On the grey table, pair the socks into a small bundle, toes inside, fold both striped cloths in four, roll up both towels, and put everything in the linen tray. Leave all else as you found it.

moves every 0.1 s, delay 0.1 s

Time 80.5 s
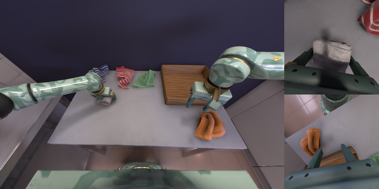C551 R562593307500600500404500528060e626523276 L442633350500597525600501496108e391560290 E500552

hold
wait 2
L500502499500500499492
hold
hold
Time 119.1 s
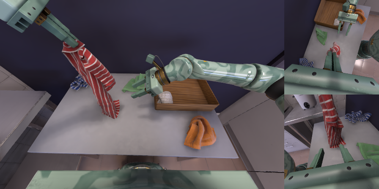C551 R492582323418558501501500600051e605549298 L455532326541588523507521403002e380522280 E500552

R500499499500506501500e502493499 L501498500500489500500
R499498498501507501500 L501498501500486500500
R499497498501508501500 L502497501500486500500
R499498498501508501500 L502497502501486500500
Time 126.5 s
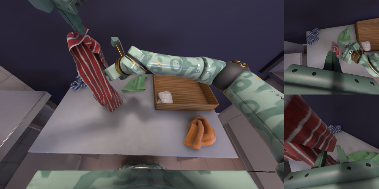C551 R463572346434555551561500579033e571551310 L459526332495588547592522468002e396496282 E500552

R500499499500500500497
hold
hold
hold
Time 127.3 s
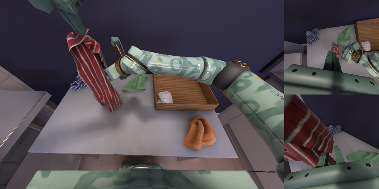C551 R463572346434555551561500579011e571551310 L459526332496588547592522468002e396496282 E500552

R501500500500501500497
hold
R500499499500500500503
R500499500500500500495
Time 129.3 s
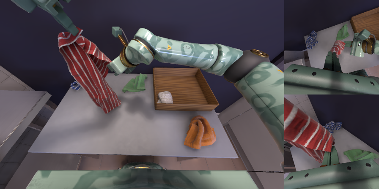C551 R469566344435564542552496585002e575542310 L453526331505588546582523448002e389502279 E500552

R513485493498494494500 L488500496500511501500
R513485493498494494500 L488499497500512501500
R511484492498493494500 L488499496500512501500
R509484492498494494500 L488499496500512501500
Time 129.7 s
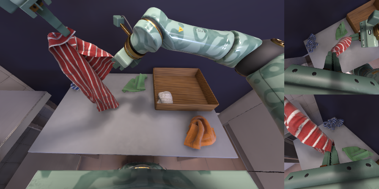C551 R475560341437570535544495590002e579536309 L448526330511588545572524435002e384508277 E500552

R507484492499494494500 L489500496500512501500
R506484492501494494500 L490500496501512501500
R505483491502494494500 L490500496501512500500
R504481490502495494500 L490500496501512500500
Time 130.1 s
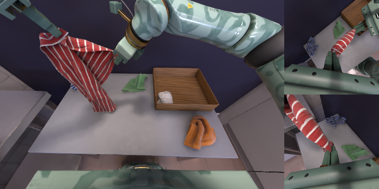C551 R478553337441575529535492593002e580528309 L444526328518588544559526424002e379513273 E500552

R503479489502495494500 L490500496502511500500
R503479489502495495500 L491500496502511501500
R503478489503495495500 L491500495502512501500
R503478488503495494500 L491501496502512500500
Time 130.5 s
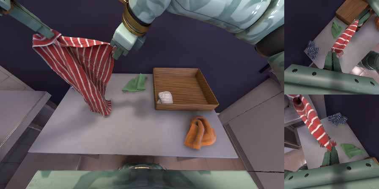C551 R479545333445579527527486595002e579520307 L439527327525587542545528415002e376517270 E500552

R502478487502495494500 L491501496502512500500
R502479488502494494500 L491501496502512500500
R502480489502494494500 L492500496502512501500
R502481490503495494500 L493500496502511501500
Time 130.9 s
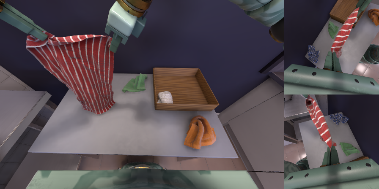C551 R480536328450583526518481596002e577511305 L436527326532586540529531409002e373521266 E500552

R502482490503495494500 L493500496501511501500
R502485491502495494500 L493501497501512500500
R502487493502495495500 L494501498502511500500
R502492496502497497500 L496501498502507501500
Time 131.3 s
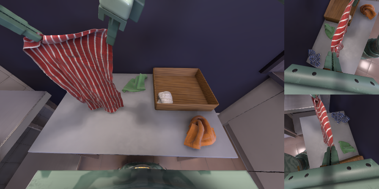C551 R480529324456586525509476597002e574503302 L433527324539585535513533407002e371524264 E500552

hold
R502499499500500500500
hold
hold
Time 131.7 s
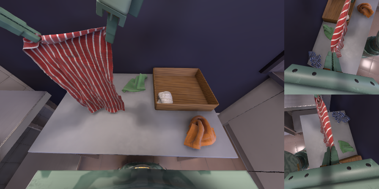C551 R480528323457587525507475597002e573501301 L432528324540585535509534406002e370525263 E500552

L499499500
hold
hold
hold
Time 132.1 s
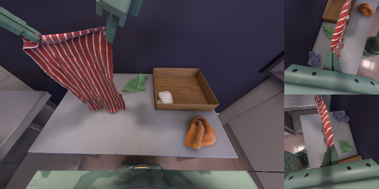C551 R480528323457587525507475597002e573501301 L433527324540585535509534406002e370525263 E500552

hold
hold
hold
hold
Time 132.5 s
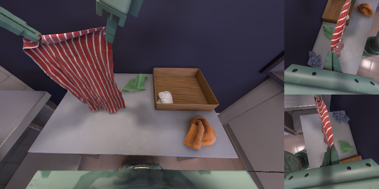C551 R480528323457587525507475597002e573501301 L433527324540585535509534406002e370525263 E500552

hold
R501497501500500499500 L502507500500499498500
R501495501500500497500 L506515500500499495500
R501494501500501496500 L507520499500499493500
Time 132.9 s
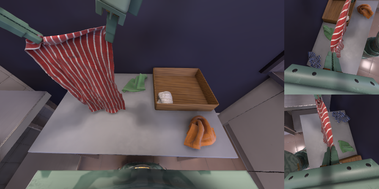C551 R480527323458587525506475597002e573501301 L433529324542584535510534406002e370525263 E500552

R501493501501501497500 L508522499500500493500
R501492501501501497500 L510524499500500493500
R501493501500501497500 L512526499500500493500
R501492502500501497500 L513526499500500493500
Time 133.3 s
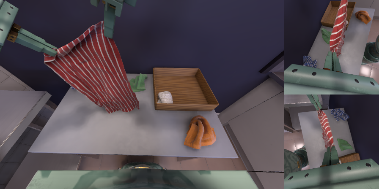C551 R480525324463589526506474596002e570497299 L438539324551579535514532406002e368531258 E500552

R501492502500500497500 L513526499500499493500
R501493501501500496500 L513524499499499493500
R501493501501501497500 L514523499499500493500
R502493501500501497500 L516522499499500493500
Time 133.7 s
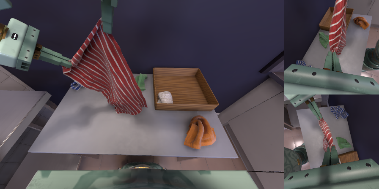C551 R480522324468591526505474596002e566494298 L444549324560572534517530406002e366535254 E500552

R502494502500501498500 L520521499498500492500
R502494502500501498500 L524521499497500492500
R502493502500501498500 L527522499497500493500
R501493502501500498500 L528521499497499493500
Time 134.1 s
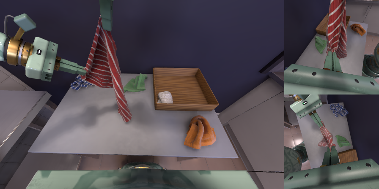C551 R481521325472593526505474597002e564492296 L453556324569565532520525405002e366537255 E500552

R501494501501500498500 L528520499497500492500
R501494501500501498500 L526518499497500492500
R501493501500501499500 L524517498497500492500
R501493501501500499500 L518514498497500493500
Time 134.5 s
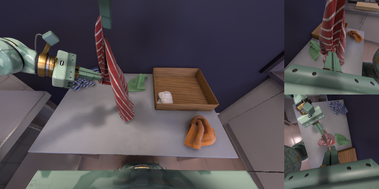C551 R480521326476594526504474597002e561490295 L464563324577556530523520405003e368541259 E500552

R502494501501500499500 L512511498497500494510
L505508499497500497508
R501497499500501500500 L502502500499500499508
hold
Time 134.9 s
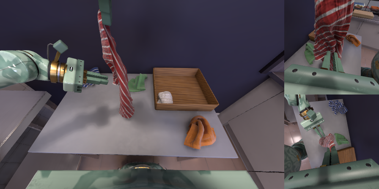C551 R481519326478594526504474596002e560489294 L468566324582550528524515404013e369544261 E500552

L501500499500500500500
R500500500
L500499499500500500510
L500499499
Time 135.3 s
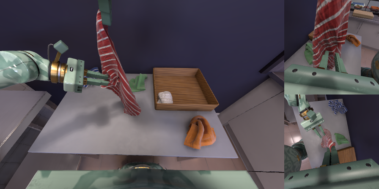C551 R481519326478594527504474596002e560489294 L469566324582550528524515404031e369544261 E500552

L499499499
L496498498
L491497496
L485495494
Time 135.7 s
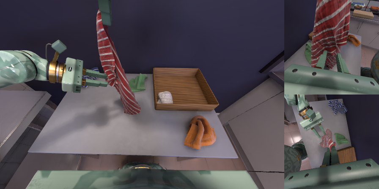C551 R481519326478594527504474596002e560489294 L467566323582550528524515404031e368544260 E500552

L480493492
L476492490
L476492490
L478493491
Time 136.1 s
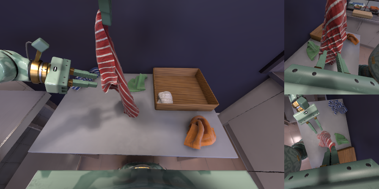C551 R481519326478594527504474596002e560489294 L458563320581550529524515404031e366541252 E500552

L482494493
L490496496
hold
hold
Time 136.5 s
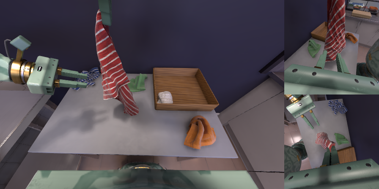C551 R481519326478594527504474596002e560489294 L452561317582550528524515404031e364538244 E500552

hold
hold
hold
hold
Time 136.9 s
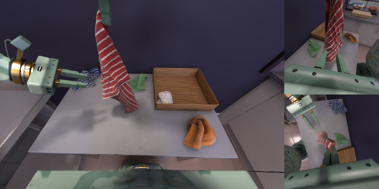C551 R481519326478594527504474596002e560489294 L452561317582551528524515404031e364538244 E500552

hold
hold
hold
hold
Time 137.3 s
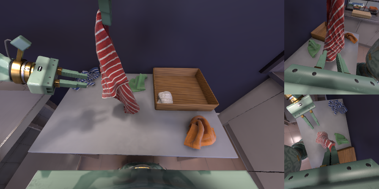C551 R481519326478594527504474596002e560489294 L452561317582550528524515404031e364538244 E500552

hold
hold
hold
hold
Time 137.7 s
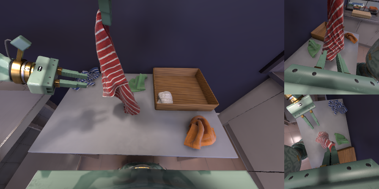C551 R481519326478594527504474596002e560489294 L452561317582550528524515404031e364538244 E500552

hold
hold
hold
hold
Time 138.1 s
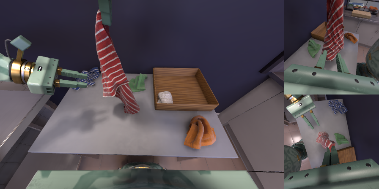C551 R481519326478594527504474596002e560489294 L452561317582550528524515404031e364538244 E500552

hold
hold
hold
hold
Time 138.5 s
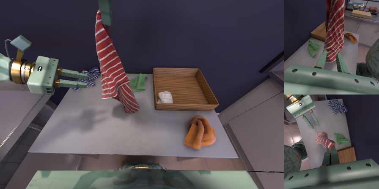C551 R481519326478594527504474596002e560489294 L452561317582550528524515404031e364538244 E500552

hold
hold
hold
hold
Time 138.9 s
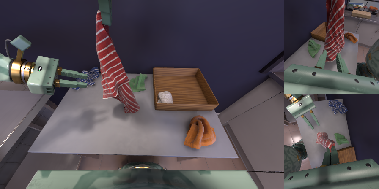C551 R481519326478594527504474596002e560489294 L452561317582550528524515404031e364538244 E500552

hold
hold
hold
hold
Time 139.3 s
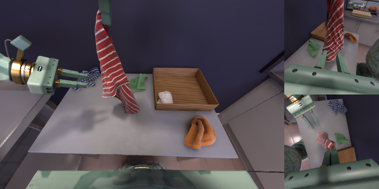C551 R481519326478594527504474596002e560489294 L452561317582550528524515404031e364538244 E500552

hold
hold
hold
hold
hold
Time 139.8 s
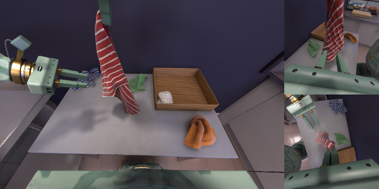C551 R481519326478594527504474596002e560489294 L452561317582550528524515404031e364538244 E500552

hold
hold
hold
hold
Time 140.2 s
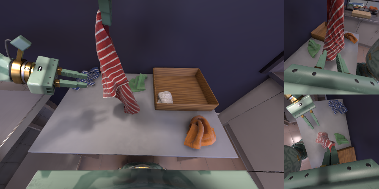C551 R481519326478594527504474596002e560489294 L452561317582550528524515404031e364538244 E500552

hold
hold
hold
hold
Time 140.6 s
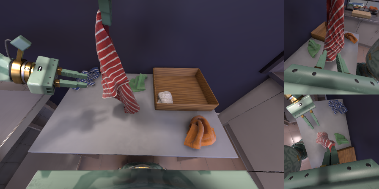C551 R481519326478594527504474596002e560489294 L452561317582550528524515404031e364538244 E500552

hold
hold
R500500500499507502500 L501499500499498500500
R501500501497514503500 L501499501499497500500
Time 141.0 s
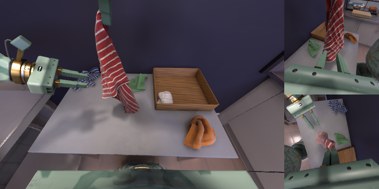C551 R481519326478594527504474596002e560489294 L452561317582550528524515404031e364538244 E500552

R501499502496517504500 L501499501499497499500
R501499502497517505500 L502500501499497499500
R501500502497517505500 L502500500499497500500
R502499503497517505500 L503499500499496500500
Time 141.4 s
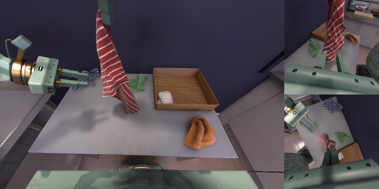C551 R481519327478594527527479594002e560489294 L453561318581550531528513405031e364538244 E500552

R502499503497517504500 L503499501499496500500
R502499503497517504500 L503499501499497500500
R501500503496517505500 L502499501499497500500
R501500503496517505500 L503499501499497499500
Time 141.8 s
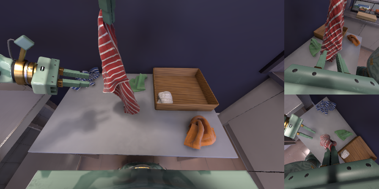C551 R482519328479594528551486585002e560489294 L454561319579551534533512406031e364538244 E500552

R502499503497517504500 L503499502499497499500
R502499503497517504500 L503499501499497500500
R502499504497518505500 L503499501499496500500
R502500504497518505500 L503499502499496500500
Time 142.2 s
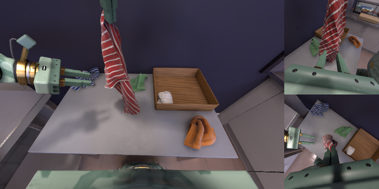C551 R482519330480594528571494570002e559490295 L455561319578551537537510408031e364539245 E500552

R502500504497517505500 L503500502499497500500
R502500504496517504500 L504499501499497500500
R502499504496517504500 L504499501499497500500
R502499503497517504500 L504499501499497499500
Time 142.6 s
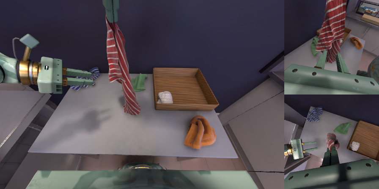C551 R483519332480594528587503550002e559490295 L456561320576551540542508410031e364539246 E500552

R502499504497517505500 L503499502499496499500
R502500504497517505500 L503499502499496500500
R502500504497517505500 L503499502499497500500
R502499504497517504500 L504499501499497500500
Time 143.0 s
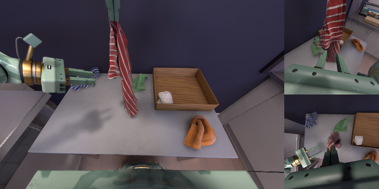C551 R484519334481594528596512526002e559491295 L458561321574552543547507412031e365539248 E500552

R501499504496517504500 L504499501499497500500
R501499503496517505500 L503499501499497500500
R502500503497517505500 L503499502499496499500
R502499504497517504500 L503499502499496499500
